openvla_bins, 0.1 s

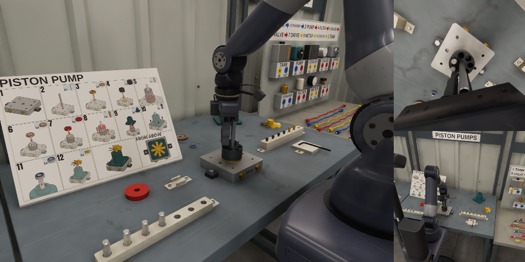R 80 26 720, -1 94 35, 3 35 -94, 10. Base. Camera 352, 1 -94 -34

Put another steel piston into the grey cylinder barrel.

128 127 128 128 128 128 58 128 128 128
